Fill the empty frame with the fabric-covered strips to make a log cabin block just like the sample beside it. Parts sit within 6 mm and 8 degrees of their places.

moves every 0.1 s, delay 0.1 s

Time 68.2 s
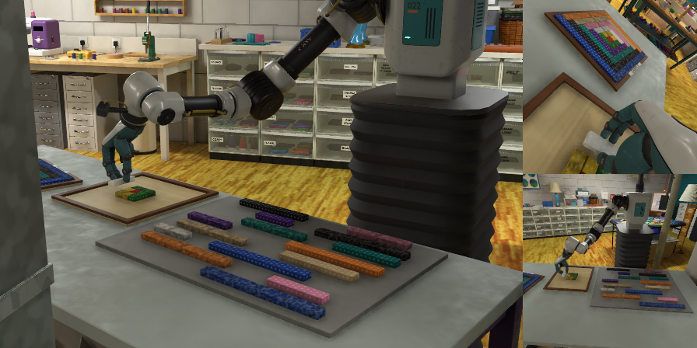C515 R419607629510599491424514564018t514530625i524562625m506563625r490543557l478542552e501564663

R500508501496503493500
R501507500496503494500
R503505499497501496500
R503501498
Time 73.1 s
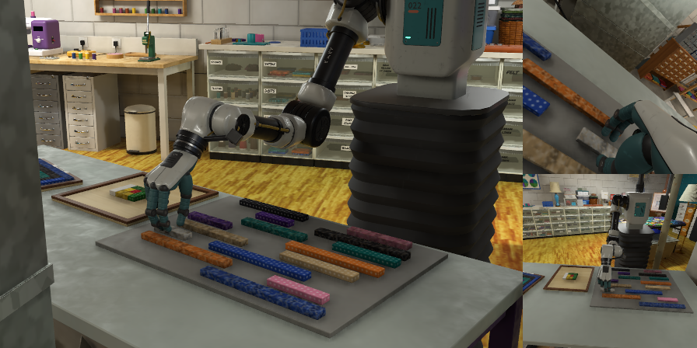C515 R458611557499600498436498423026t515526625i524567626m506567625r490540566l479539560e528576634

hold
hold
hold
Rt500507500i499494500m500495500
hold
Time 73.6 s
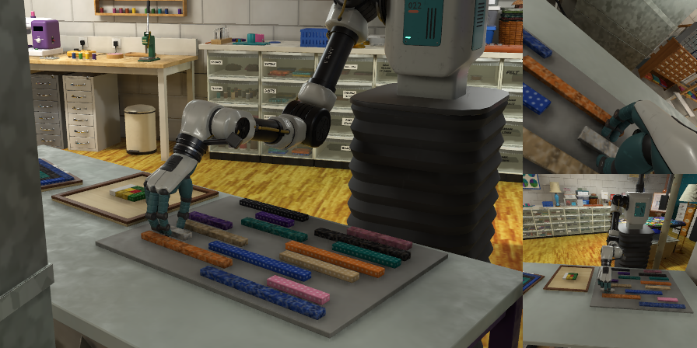C515 R459612557499600498436498423025t515527625i524567626m506567625r490540566l479539560e528576634

Rt500506500i500494500m500495500
Rt501504499i500498499m500499499
Rt501508497i499496498m500497498r500500498l500500498
Rt501510497i499496498r500500497l500500497
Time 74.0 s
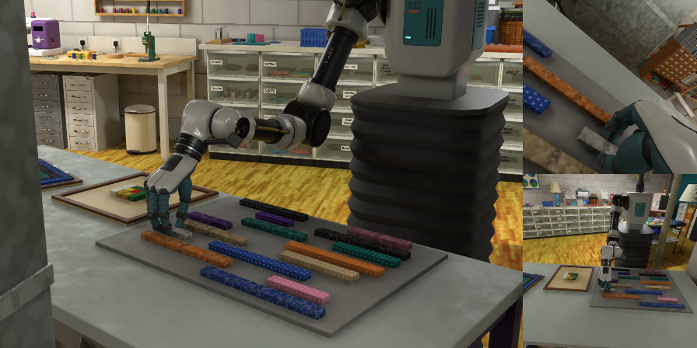C515 R458611557499600498436498423018t515530625i524563626m507564625r490540566l479539559e528576634

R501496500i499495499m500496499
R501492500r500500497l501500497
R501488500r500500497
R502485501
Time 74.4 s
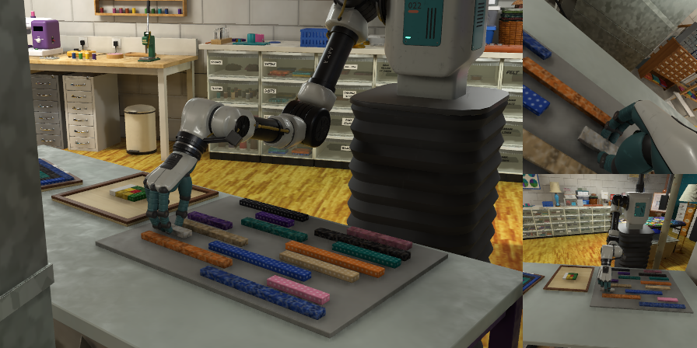C515 R458610557499600498436498423018t515531625i524563626m507564625r490540562l479539556e528576634

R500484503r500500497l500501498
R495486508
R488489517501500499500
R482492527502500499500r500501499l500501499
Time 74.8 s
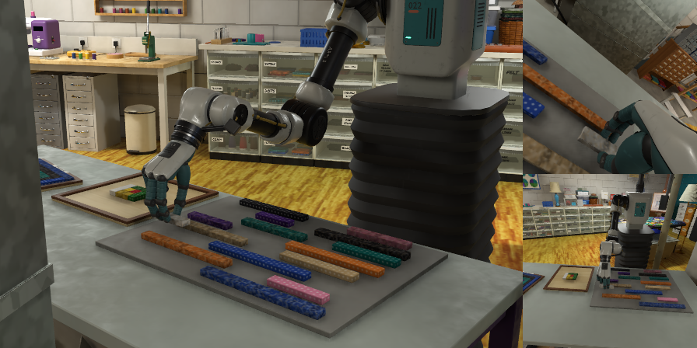C515 R456604560499600499436498423015t515533624i523562626m507563625r490540559l479540554e524575637

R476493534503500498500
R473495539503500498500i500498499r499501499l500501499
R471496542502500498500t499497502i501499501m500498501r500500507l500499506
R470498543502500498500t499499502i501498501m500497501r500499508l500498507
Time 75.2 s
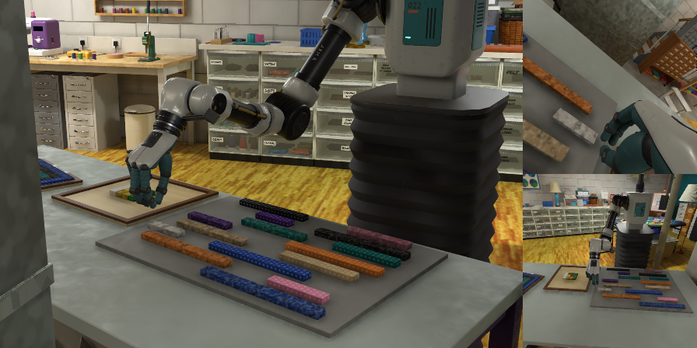C515 R445603576502600502436503423005t515539623i523558625m507560625r490541560l479540554e513572649

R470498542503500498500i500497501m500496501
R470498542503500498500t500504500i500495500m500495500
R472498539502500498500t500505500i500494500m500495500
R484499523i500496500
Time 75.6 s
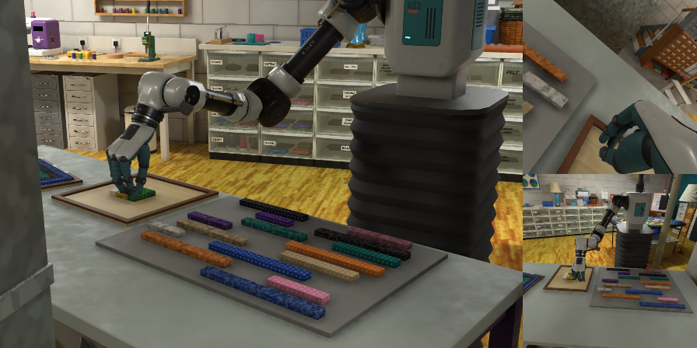C515 R432603593505600506436508423000t515540624i524553626m507554625r490540566l478539560e503566662

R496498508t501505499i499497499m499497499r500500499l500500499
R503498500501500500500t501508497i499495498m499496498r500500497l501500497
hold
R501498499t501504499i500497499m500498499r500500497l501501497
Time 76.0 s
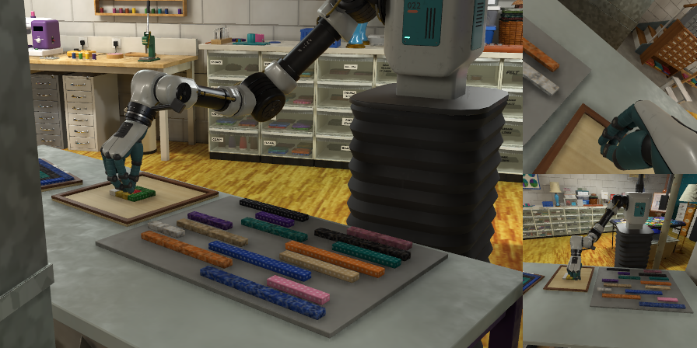C515 R431603595506600507436509424000t515543624i524551625m506552625r490540564l479539557e502565663

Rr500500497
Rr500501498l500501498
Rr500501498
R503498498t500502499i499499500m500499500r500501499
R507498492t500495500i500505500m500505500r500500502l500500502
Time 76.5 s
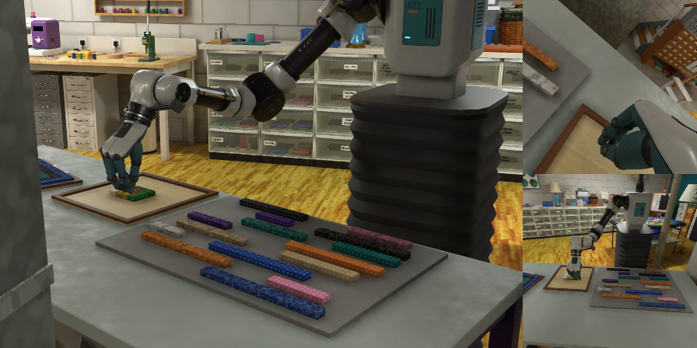C515 R430603595506600507436509424000t515543624i524551625m506552625r491541561l479540555e502565663

R513498484499500501500t500487500i500511500m500512500r500499504l500500503
R519498476498500502500t500484500i501515501m500514500r499499505
R524498469498500502500t500488500i500512500r499500502l500500502
R527498463497500502500m500505500r500500502
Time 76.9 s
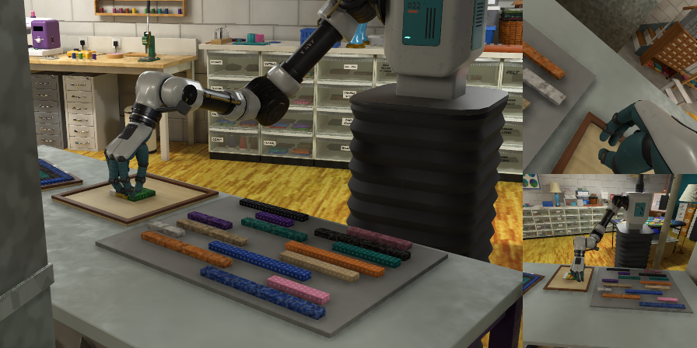C515 R436603588504600505436507423019t515530624i525563626m506564625r490540565l479540558e507569656

R529498460497501503500
R529499460497501503500l500499501
R528501462497500502500
R525503466497500502500
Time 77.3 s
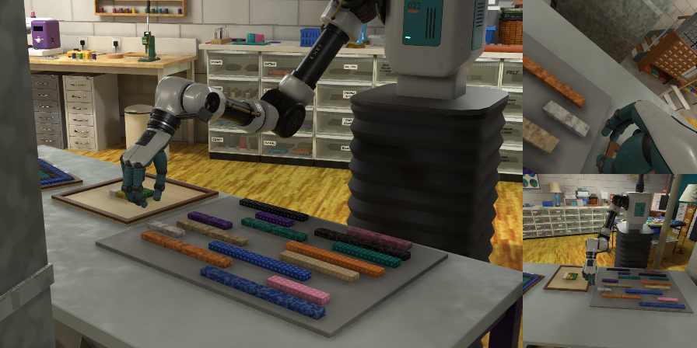C515 R446603573501600502435502424026t515526624i524567625m506567625r490540566l478540559e515573646

R520505474498500502500
R515507482
R509509489499500501500
R504511495
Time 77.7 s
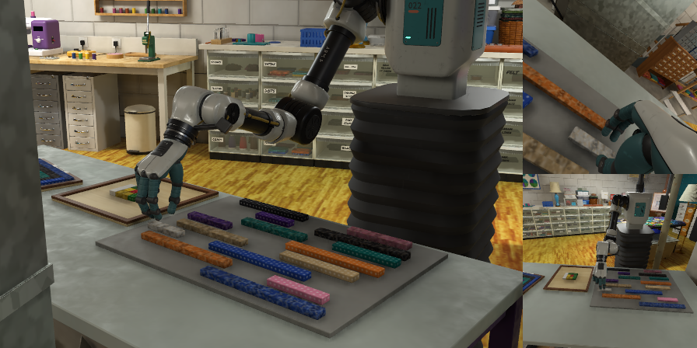C515 R454606561499600499435498424026t515526624i524567625m506567625r490540566l478539559e524575637

R502512500
R502509501
R502505501
hold
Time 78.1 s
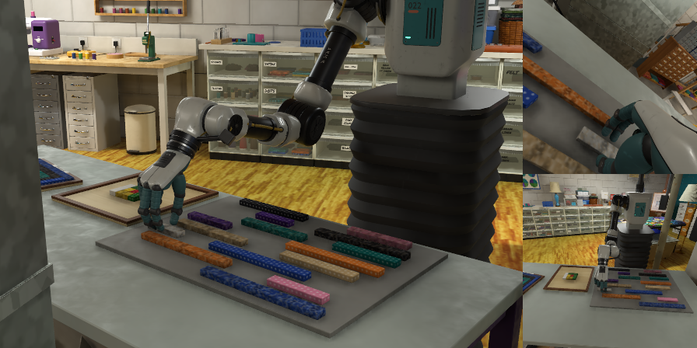C515 R455611560499600498435498424026t515526624i524567625m506567625r490540566l478539559e525576637

R501499500
hold
hold
Rt500505500i500495500m500496500
hold
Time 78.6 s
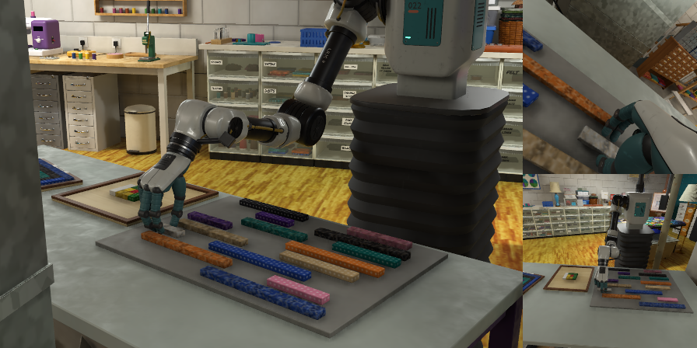C515 R455612560499600498435498424026t515526624i524567625m506567625r490540566l478539559e525576637

Rt500505500i500495500m500496500
Rt500499500i500499500m500495500
Rt500503499i499498499m500499499r500500499
Rt501508498i499496499m500498499r500500497l501500498
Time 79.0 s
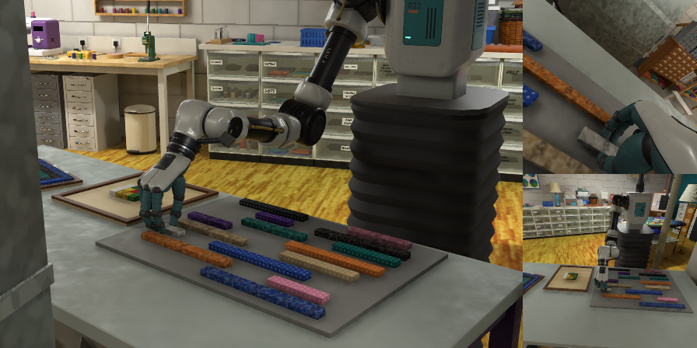C515 R455612560499600498435498424020t515528625i524563626m506563626r490540566l478539559e525576637

R502497501t501509498
R502493500r500500497l501501497
R501488500m500497499r500500497
R501484500i499496499r500500497l500500498
